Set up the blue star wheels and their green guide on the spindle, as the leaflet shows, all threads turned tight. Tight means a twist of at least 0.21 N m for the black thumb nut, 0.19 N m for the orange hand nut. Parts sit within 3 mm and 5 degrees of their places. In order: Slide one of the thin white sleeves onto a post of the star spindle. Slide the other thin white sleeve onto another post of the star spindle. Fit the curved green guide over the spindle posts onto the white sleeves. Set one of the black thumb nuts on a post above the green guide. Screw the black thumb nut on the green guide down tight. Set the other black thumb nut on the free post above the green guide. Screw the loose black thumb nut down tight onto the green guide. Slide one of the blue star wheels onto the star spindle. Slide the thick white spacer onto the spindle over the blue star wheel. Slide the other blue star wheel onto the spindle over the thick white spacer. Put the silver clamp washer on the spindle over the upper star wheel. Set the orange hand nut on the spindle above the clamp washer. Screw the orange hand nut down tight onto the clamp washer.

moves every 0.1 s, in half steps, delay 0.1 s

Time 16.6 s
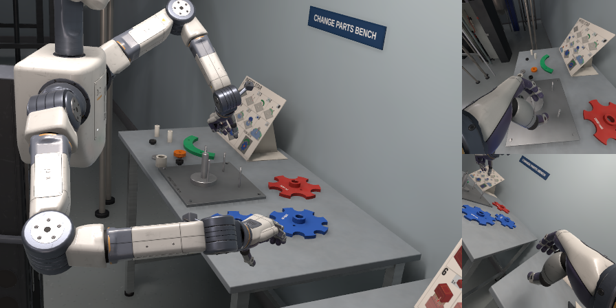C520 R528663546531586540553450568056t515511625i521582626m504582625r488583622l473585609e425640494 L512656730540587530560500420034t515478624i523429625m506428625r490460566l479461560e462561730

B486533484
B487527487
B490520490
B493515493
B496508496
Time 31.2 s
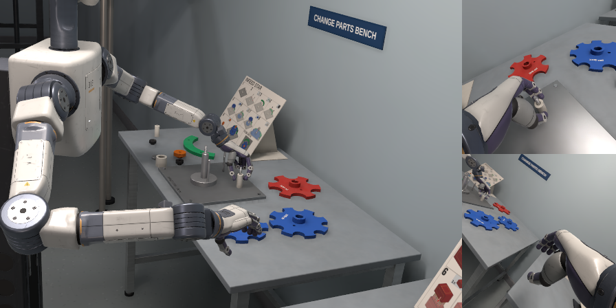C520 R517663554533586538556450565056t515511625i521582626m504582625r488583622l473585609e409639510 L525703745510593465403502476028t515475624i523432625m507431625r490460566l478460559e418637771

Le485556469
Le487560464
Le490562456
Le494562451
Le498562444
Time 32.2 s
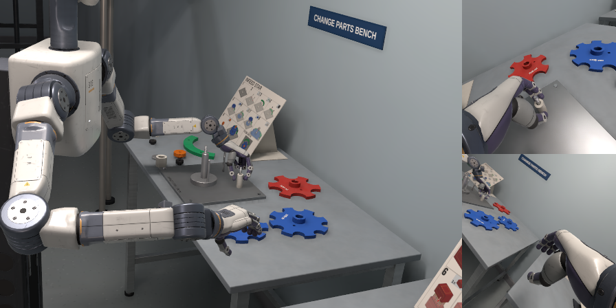C520 R517664554533586538556450565056t515511625i521582626m504582625r488583622l473585609e409639510 L525704745510593465403502476028t515475624i523432625m507431625r490460566l479460559e414666748

hold
L500476500t500503500i500497500m500497500e500486517
L500454500e498470537
L499440502500498500500e495456551
L494438506500494500500e493460546
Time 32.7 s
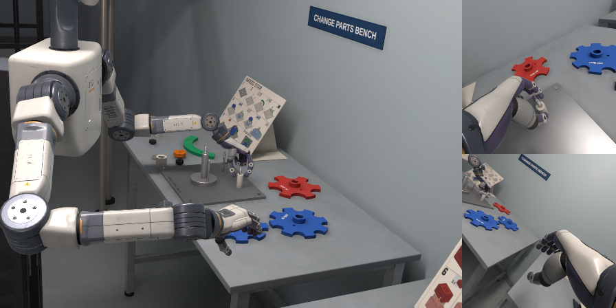C520 R517663554533586538556450565056t515511625i521582626m504582625r488583622l473585609e409639511 L525699745511593465403502476032t515477624i524430625m507429625r490460566l479460559e414663751

L479444524498486499500
L462456544496476501500
L442466571496468501500e435490516
L426474591496464499500e421492509
L416484602496464499500e415496502
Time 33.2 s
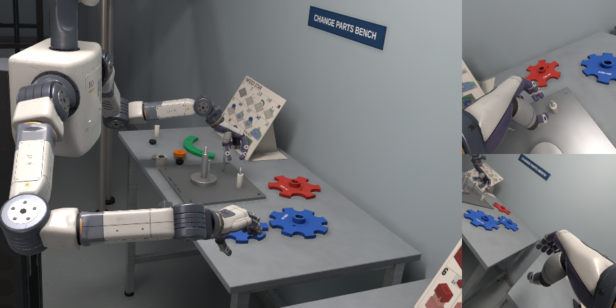C520 R517664554533586538556450565056t515511625i521582626m504582625r488583622l473585609e409640510 L518686754516593466408502460034t515478624i524429625m507429625r490460566l479460559e405656760

L415490604496466499500e422498494
L413496603496466499500e426502487
L415498604498466499500e434502483
L415502606498466499500e443504482
L415504606498466499500e451502483
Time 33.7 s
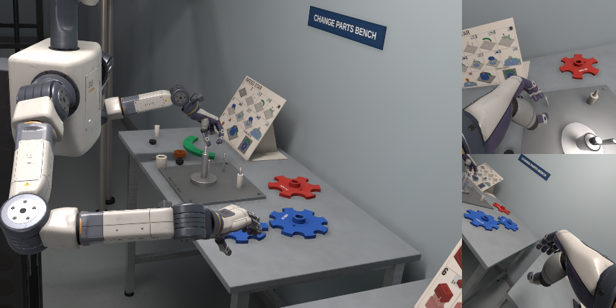C520 R517663554533586538556450565056t515511625i521582626m504582625r488583622l473585609e409639511 L496683780528591470425501434034t515478624i524429625m507429625r490460566l479460559e385656758

L415506604498468499500e457502483
L415506604498468499500e465500486
L417508605499468497500e470500488
L417508605499468497500e478498490
L418510603499468497500e485498495
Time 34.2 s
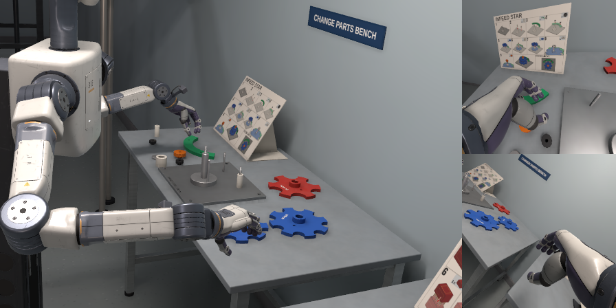C520 R517663554533586538556450565056t515511625i521582626m504582625r488583622l473585609e409640511 L474684808538590478448501415034t515478624i524429625m507429625r490460566l479460559e374656754

L418512603499466497500e490496499
L417514605499466497500e495496502
L418512603501466498500e501492509
L418514603501466498500e508490513
L420514603501466498500e515488518
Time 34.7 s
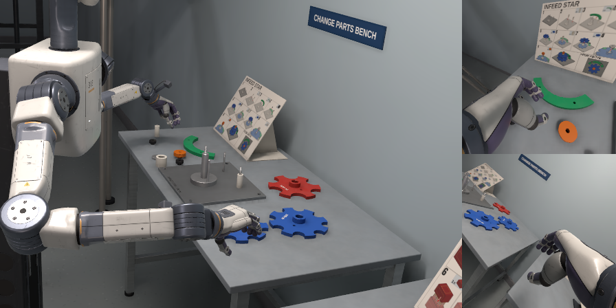C520 R517664554533586538556450565056t515511625i521582626m504582625r488583622l473585609e409640511 L453687836545589488475500403034t515478624i524429625m507429625r490460566l479460559e372655754

L422518604501464498500e521486524
L424520605501462498500e528482529
L432524599501462498500e536478531
L439526591501464498500e541476533
L460526567501470498500e538480524
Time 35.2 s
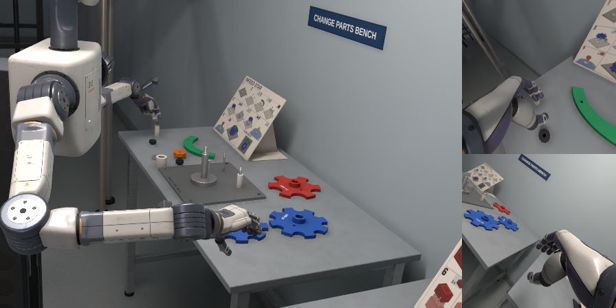C520 R516663554533586538556450565056t515511625i521582626m504582625r488583622l473585609e409640510 L431692866549587504510499401034t515478624i524429625m507429625r490460566l479460559e381649763

L482520540503476499500e531492515
L496512518
L501506504502494501500
hold
hold
